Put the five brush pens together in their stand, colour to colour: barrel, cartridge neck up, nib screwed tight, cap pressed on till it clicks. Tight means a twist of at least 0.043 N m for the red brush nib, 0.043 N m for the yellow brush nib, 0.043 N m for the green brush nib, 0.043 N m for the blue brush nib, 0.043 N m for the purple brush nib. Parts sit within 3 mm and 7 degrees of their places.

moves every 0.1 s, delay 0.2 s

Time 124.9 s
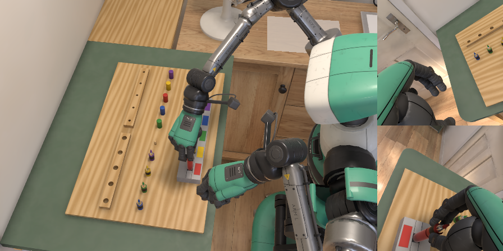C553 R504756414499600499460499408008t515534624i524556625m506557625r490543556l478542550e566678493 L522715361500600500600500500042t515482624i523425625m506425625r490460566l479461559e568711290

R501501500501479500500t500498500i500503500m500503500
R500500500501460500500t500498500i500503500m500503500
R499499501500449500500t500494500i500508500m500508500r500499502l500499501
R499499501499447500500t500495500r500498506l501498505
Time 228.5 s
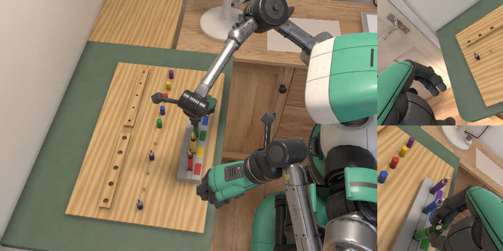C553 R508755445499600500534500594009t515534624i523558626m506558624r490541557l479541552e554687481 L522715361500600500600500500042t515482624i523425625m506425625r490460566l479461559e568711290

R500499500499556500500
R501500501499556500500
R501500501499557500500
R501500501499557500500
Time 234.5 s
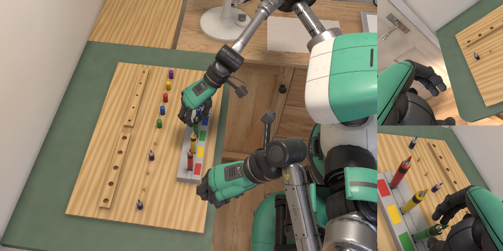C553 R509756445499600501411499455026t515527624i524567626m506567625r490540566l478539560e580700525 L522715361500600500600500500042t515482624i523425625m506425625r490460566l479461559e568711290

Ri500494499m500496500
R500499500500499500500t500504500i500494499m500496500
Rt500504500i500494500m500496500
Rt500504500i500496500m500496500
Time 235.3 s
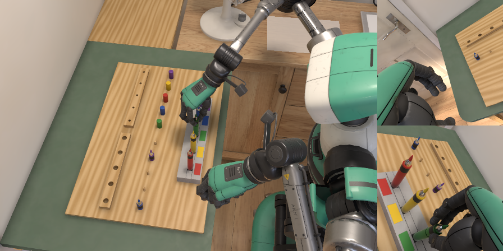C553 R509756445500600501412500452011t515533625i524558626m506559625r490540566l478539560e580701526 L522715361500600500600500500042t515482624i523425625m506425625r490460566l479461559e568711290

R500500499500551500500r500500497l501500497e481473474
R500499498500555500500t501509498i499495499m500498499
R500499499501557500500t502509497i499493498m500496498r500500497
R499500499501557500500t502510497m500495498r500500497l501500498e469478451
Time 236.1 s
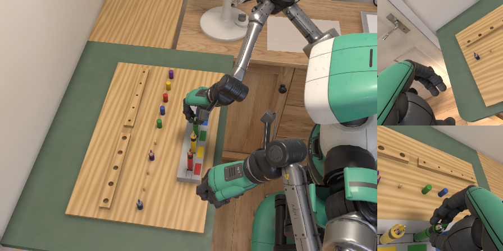C553 R508756445500600500427500568009t514535624i524558626m506558625r490540561l479539555e564686502 L522715361500600500600500500042t515482624i523425625m506425625r490460566l479461559e568711290

R500499499500557499500t503511497r500501497l500501498e486495458
R500498499500557500500
R500499500500556500500
R500500501500556499500r500501499l500501499e488514487
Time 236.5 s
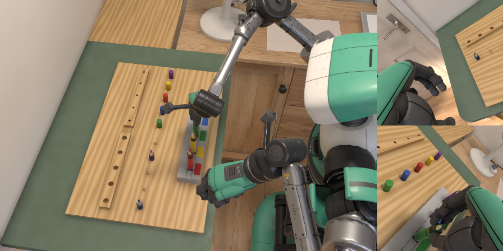C553 R508756445499600500498500600009t514535624i524558626m506558625r490540559l479540553e557685485 L522715361500600500600500500042t515482624i523425625m506425625r490460566l479461559e568711290

R500500501500556499500
R500500500500556500500
R501500500499556500500r499501499l500500499
R501500501499556500500
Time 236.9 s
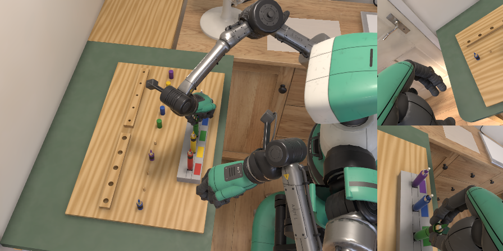C553 R508755445500600501570499571008t515535624i524558626m506558625r490541557l478542552e551690479 L522715361500600500600500500042t515482624i523425625m506425625r490460566l479461559e568711290

R500500501499557500500
R500500501500557500500
R501500501500556500500
R501500501500556501500
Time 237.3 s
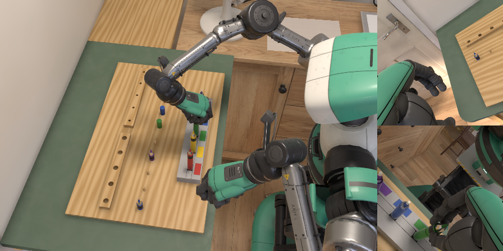C553 R508756445500600501600500499008t515535624i524558626m506558625r490542556l478542551e551694485 L522715361500600500600500500042t515482624i523425625m506425625r490460566l479461559e568711290

R501500501499557501500e527498546
R501500501499557501500
R501500501499556501500e535501545
R501499500500556501500i498492497m500497499r500501500e538502542
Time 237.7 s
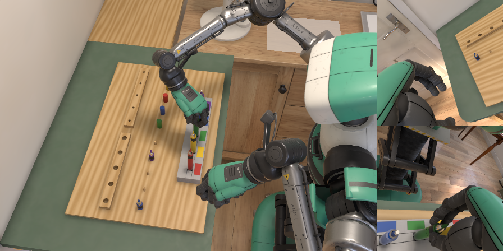C553 R508756445500600502569501428008t515535624i524558626m506558625r490542556l478542551e559693500 L522715361500600500600500500042t515482624i523425625m506425625r490460566l479461559e568711290

R502499500500555501500e538502536
R501500500499554502500e535499527
R501499499499539502500
R501499499499518501500
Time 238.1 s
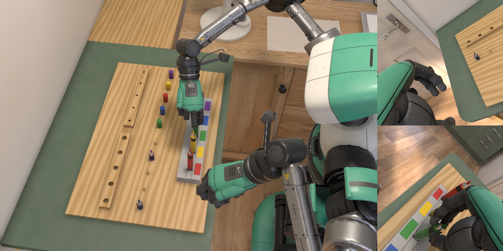C553 R509756446501600502497502400008t515535624i524557626m506558625r490543556l478542551e573693516 L522715361500600500600500500042t515482624i523425625m506425625r490460566l479461559e568711290

hold
hold
hold
R501499500
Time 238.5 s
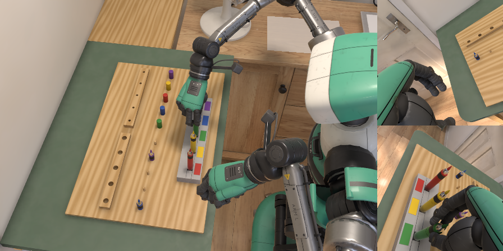C553 R509756445500600500463500407008t515535624i524557625m506558625r490543556l478542551e579691520 L522715361500600500600500500042t515482624i523425625m506425625r490460566l479461559e568711290

Rt501508498i499495498m500498499
R500499500500502500500t500502500i500498500m500499500e501503503
R500499500500504500500t500499500i500501500m500501500e501504503
Rt500499500i500501500m500502500
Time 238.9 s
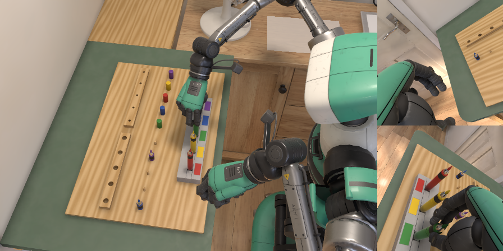C553 R509756445500600500463500407008t515535624i524558625m506558625r490543556l478542551e579691520 L522715361500600500600500500042t515482624i523425625m506425625r490460566l479461559e568711290

R501500500500496500500t500498500i499502500m500502500
R500500500501477500500t500498500i500502500m500503500
R500500500501458500500t500494500i500508500m500506500r500499502l500499501
R499500500500448500500l500499504
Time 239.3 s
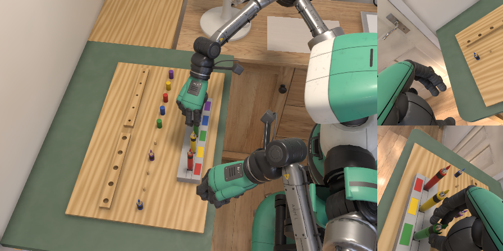C553 R509756445500600500462500407013t515532625i525559626m506560625r490543556l478542551e579693521 L522715361500600500600500500042t515482624i523425625m506425625r490460566l479461559e568711290

R499499500499446500500i499505499m500504500r500498506l500499503
R500499499500446500500r500499504l501499505
R501499499500446500500i499500500
R500500499501446500500r500500502l500500503e468502459
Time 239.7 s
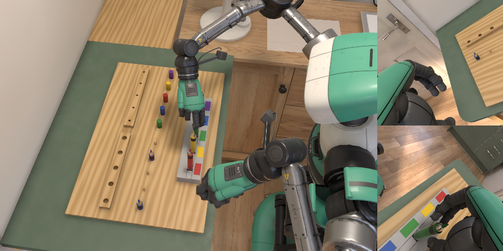C553 R509756446499600501526501403024t514527625i524567626m506566625r490542559l478540554e567701515 L522715361500600500600500500042t515482624i523425625m506425625r490460566l479461559e568711290

R500500499501446500500r500500502l500500502
R500499499501446500500r500500502
R500500499501446500500r500500502l501500501e481500462
R499500499502445500500r500500502l501500501e489487463
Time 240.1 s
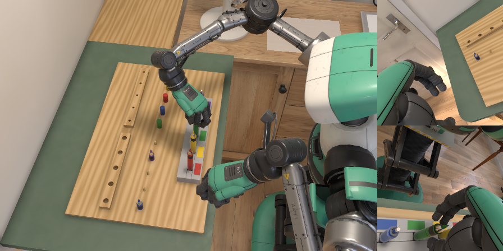C553 R509756445499600500586501448025t514527625i523567626m506566625r490541563l478540557e554703501 L522715361500600500600500500042t515482624i523425625m506425625r490460566l479461559e568711290

R500500499502445501500e496474462
R500498500502446501500e502473471
R501500501501446501500r500499501l500499501
R500499500501446500500e506485493
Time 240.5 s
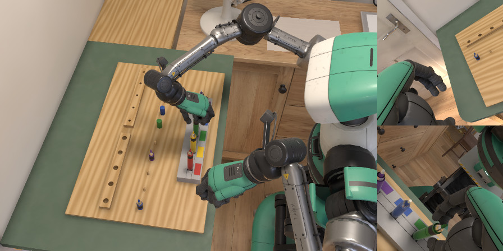C553 R508756445500600500597500522025t514527625i523567626m506566625r490541565l479540559e549699486 L522715361500600500600500500042t515482624i523425625m506425625r490460566l479461559e568711290

R500500500501446500500
R500499500501446500500
R500499500500446501500e516477509
R500499500500446501500e523467506
